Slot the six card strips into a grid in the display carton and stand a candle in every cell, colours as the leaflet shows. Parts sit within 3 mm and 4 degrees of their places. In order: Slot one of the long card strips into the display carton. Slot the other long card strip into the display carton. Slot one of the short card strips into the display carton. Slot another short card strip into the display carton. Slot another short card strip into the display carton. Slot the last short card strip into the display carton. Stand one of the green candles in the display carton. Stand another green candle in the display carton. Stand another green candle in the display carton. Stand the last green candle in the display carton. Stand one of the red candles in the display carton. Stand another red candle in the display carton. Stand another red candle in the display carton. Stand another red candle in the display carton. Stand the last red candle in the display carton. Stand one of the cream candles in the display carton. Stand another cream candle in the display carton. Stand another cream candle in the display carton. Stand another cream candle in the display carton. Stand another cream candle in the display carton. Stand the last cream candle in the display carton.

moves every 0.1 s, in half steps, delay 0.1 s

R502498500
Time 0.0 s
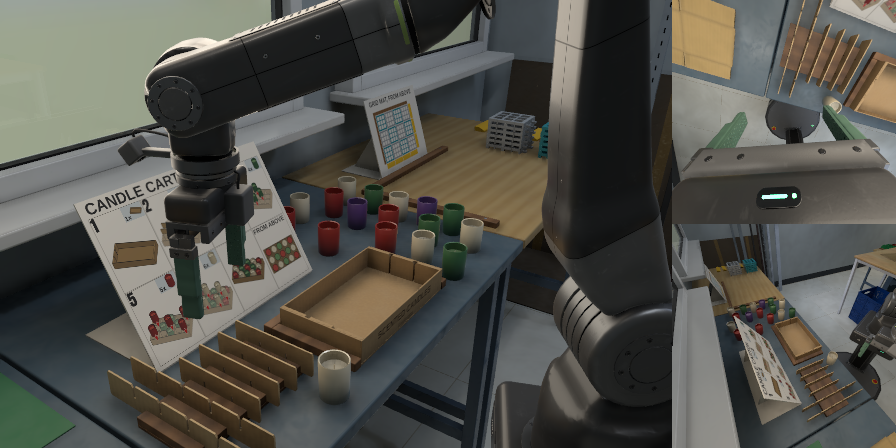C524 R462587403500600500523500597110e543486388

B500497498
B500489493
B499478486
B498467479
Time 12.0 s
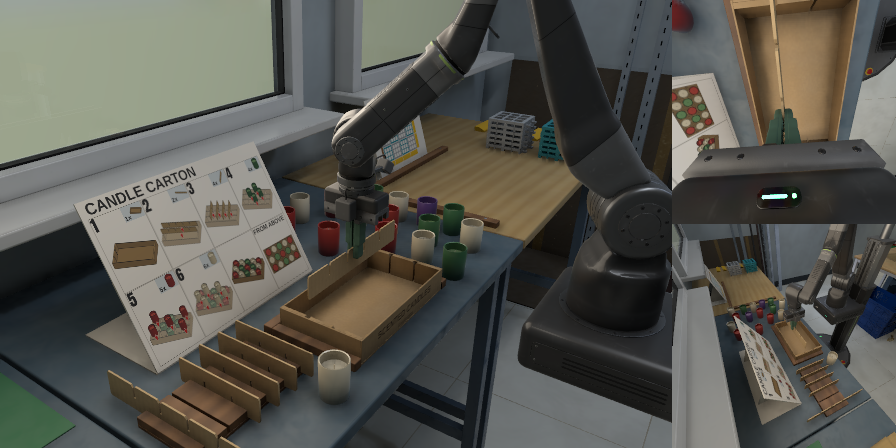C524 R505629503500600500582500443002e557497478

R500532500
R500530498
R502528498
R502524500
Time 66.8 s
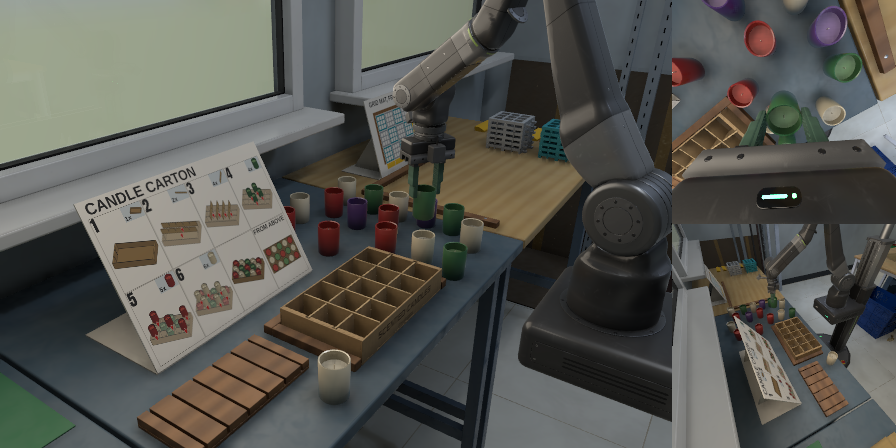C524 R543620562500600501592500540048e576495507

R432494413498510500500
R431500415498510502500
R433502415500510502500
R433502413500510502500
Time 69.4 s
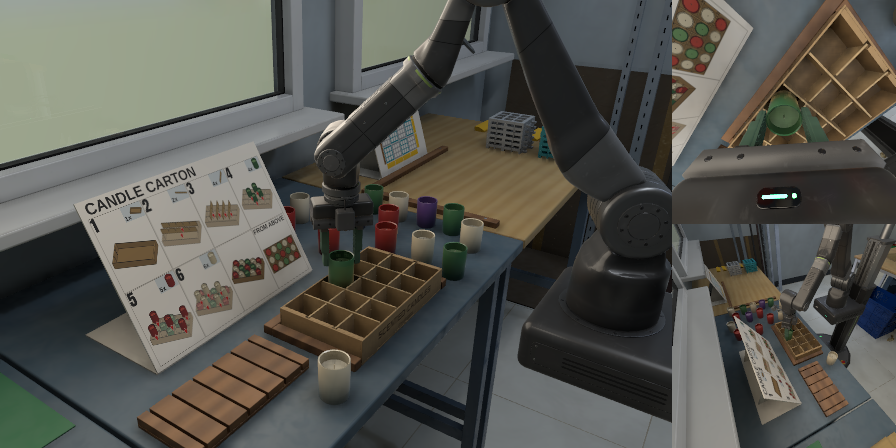C524 R498636507501600501598499518048e548503481

R504520501
R504506499
R502500500
hold
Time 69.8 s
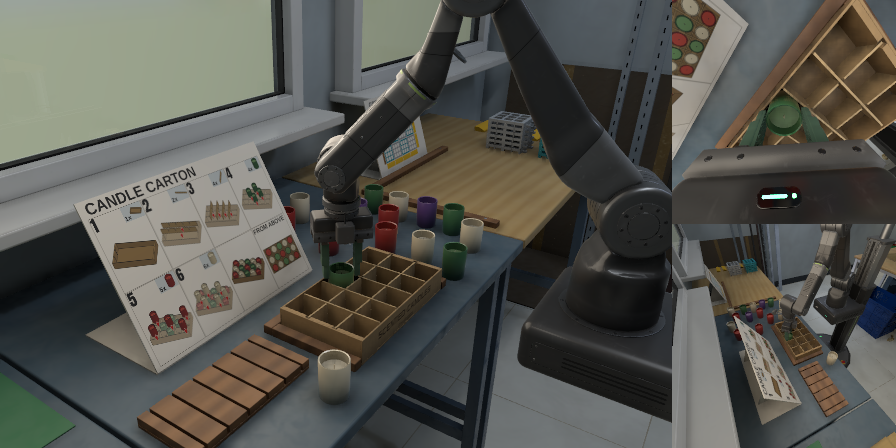C524 R498641508501600501598499518048e545506482

hold
R502500500500500500516
hold
hold
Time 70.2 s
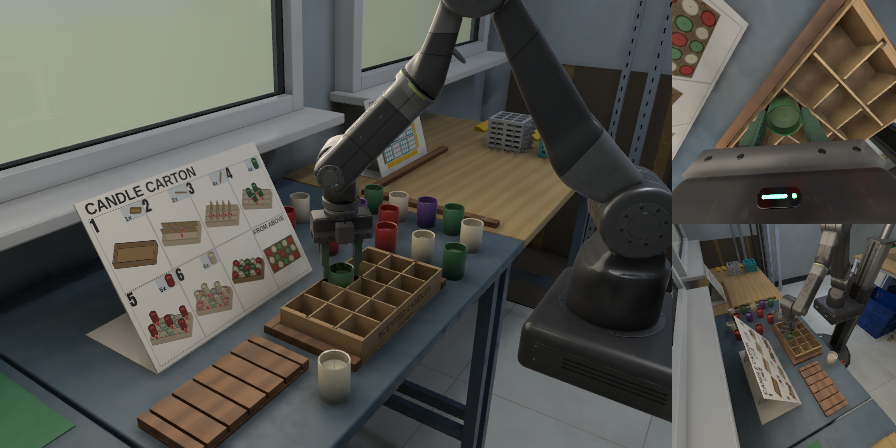C524 R498641508501600501598499518048e544506482

hold
hold
hold
R502496498
R502482498
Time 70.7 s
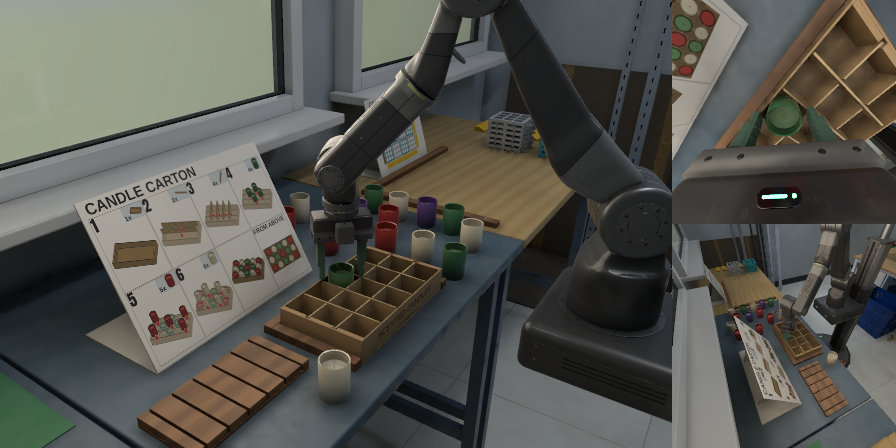C524 R498641508501600501598499518064e544506482

R503466505
R507448526
R512440551
R517458579
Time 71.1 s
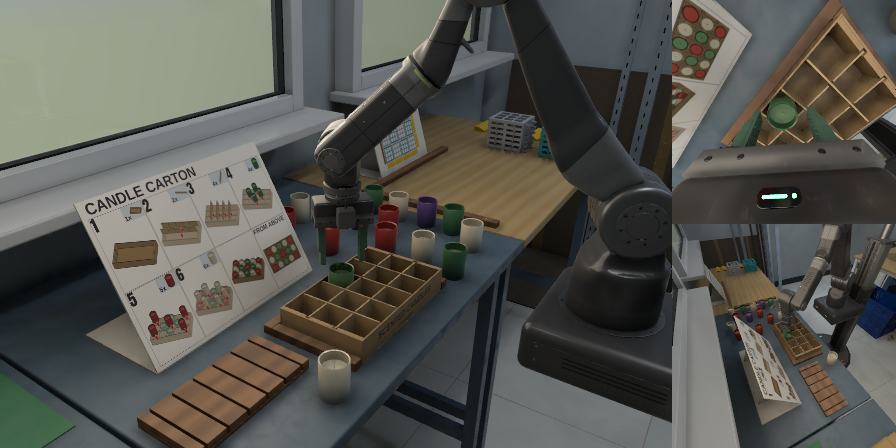C524 R499633511501600501598499518064e549503482

R521482598
R524498605
R522502604
R522504604
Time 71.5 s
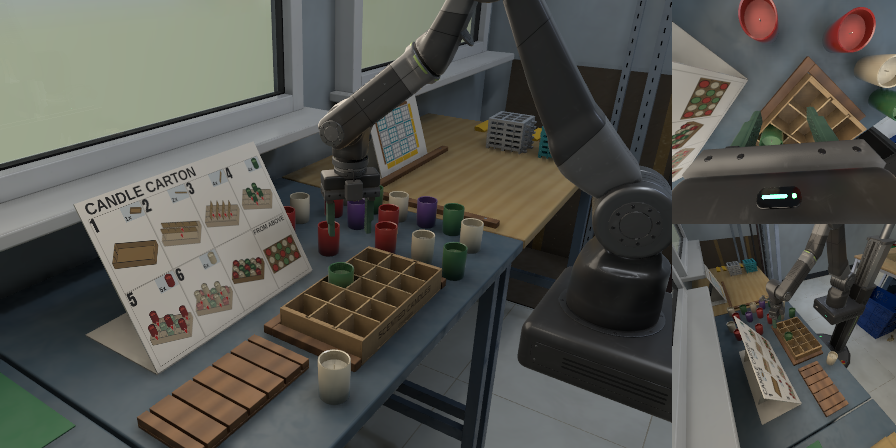C524 R503629533501600500598499518064e553502492

R524502605
R524502605
R522502604
R522504606
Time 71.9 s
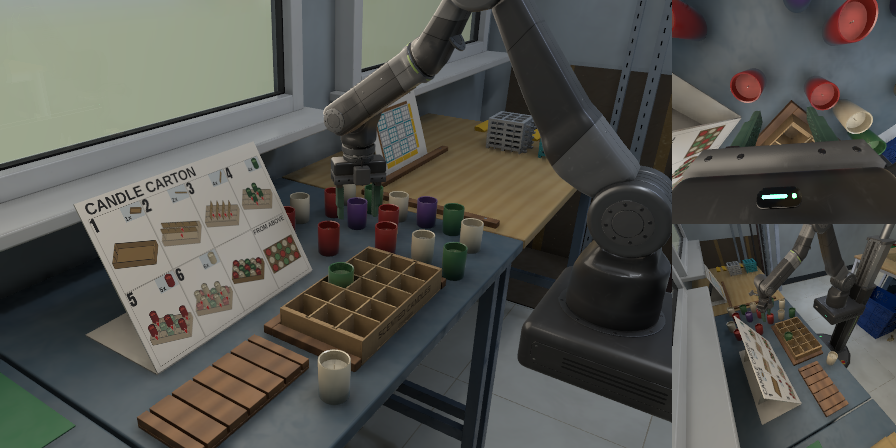C524 R508630556501600500598499518064e553506505

R522504604500500502500
R522504604
R522502604
R522502604
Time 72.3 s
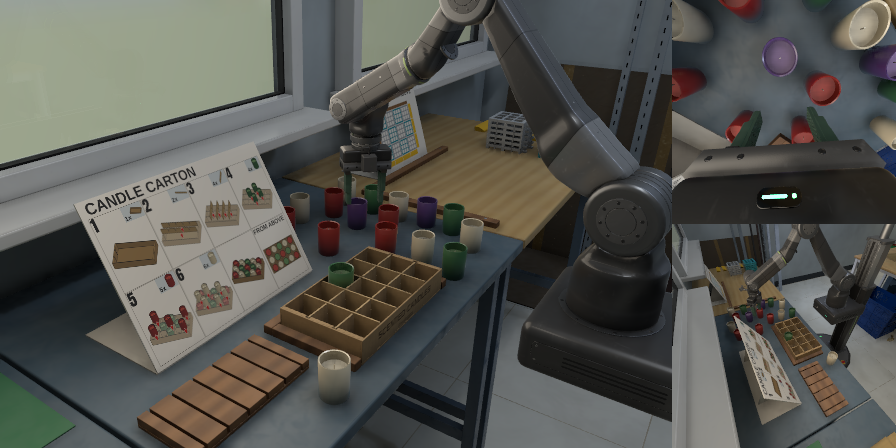C524 R513631579500600499598500518064e554513519

R522504604
R522504604
R521502600
R519502589
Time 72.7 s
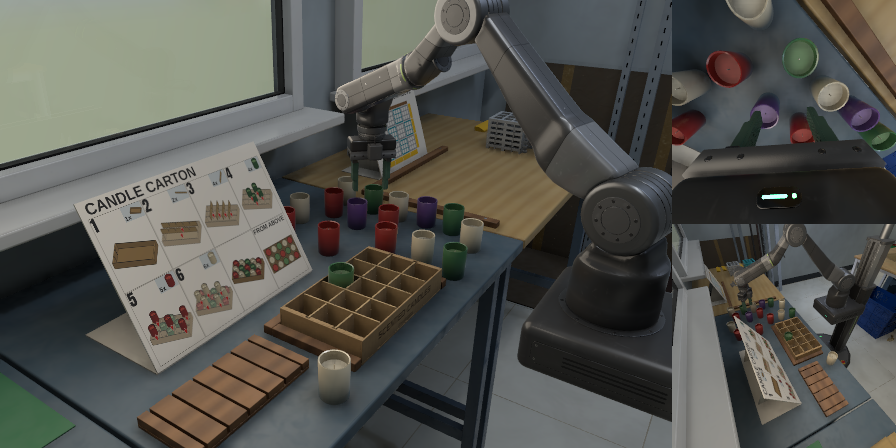C524 R518632603500600499598500518064e555523532

R518502575
R512500551
R507498528
R504498511
